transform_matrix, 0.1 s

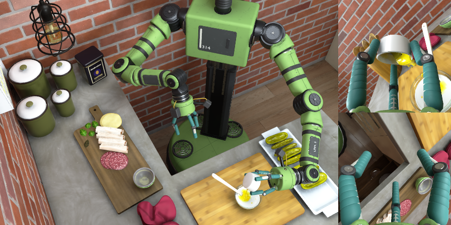R 485 -7 1056, 35 34 -87, 63 60 49, 86. L 651 265 1097, 53 -81 25, -76 -58 -30, 61. Camera 1261 206 2239, -57 -22 -80, -31 95 -3
right matrix: -0.693 0.631 0.348 0.485 0.721 0.603 0.342 -0.007 0.006 0.488 -0.873 1.056; gripper: 0.086
left matrix: -0.387 -0.758 0.525 0.651 0.036 -0.581 -0.813 0.265 0.922 -0.295 0.252 1.097; gripper: 0.061

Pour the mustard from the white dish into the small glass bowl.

left matrix: -0.411 -0.739 0.534 0.650 0.166 -0.636 -0.753 0.269 0.896 -0.221 0.384 1.111; gripper: 0.052
